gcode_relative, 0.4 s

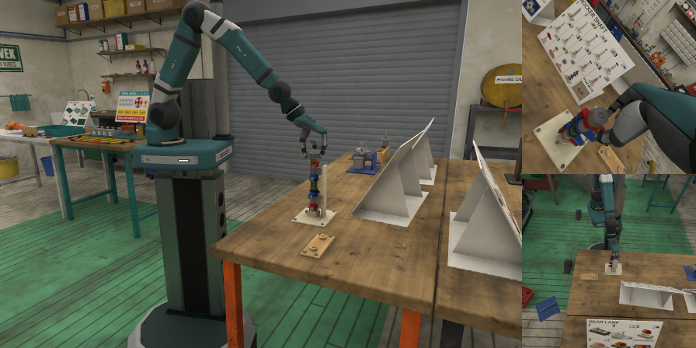R 53 528 232, 0 -1 -100, 1 100 -1, 18, tips 15 21 124, 16 65 124, 7 43 74. Base. Camera 1188 610 471, -94 -22 -26, -22 97 -2

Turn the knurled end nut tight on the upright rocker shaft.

G91 G1 X-0.5 Y5.6 Z-0.3 A0.0 B0.0 C0.0 S21.5
M100 (index) -0.5 2.9 -0.2
